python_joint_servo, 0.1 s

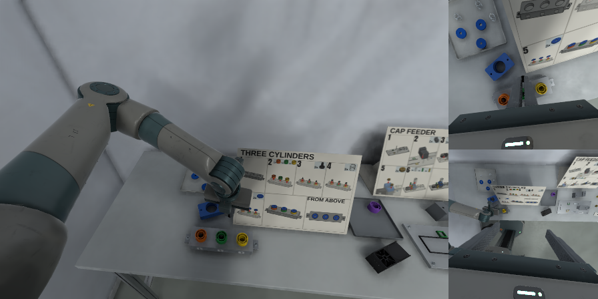R joints 145 29 -100 79 -45 116 -124, 488 -190 704, 0 0 -100, 0 -100 0, 128. L joints 91 25 -113 128 64 -75 107, 474 74 112, 20 -1 -98, -4 -100 0, 7. Torso joints 827. Base. Camera 138 18 700, 73 16 -66, 22 -98 0
right.servo_j([2.531, 0.508, -1.742, 1.371, -0.778, 2.018, -2.166])
right.gripper.move(0.128)
left.servo_j([1.588, 0.432, -1.965, 2.242, 1.123, -1.314, 1.865])
left.gripper.move(0.007)
torso.move(0.827)
base.move(0.000, 0.000, 0.000)

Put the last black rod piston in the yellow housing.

right.servo_j([2.532, 0.507, -1.741, 1.370, -0.778, 2.017, -2.166])
left.servo_j([1.520, 0.271, -1.952, 2.302, 1.061, -1.418, 2.083])
left.gripper.move(0.000)
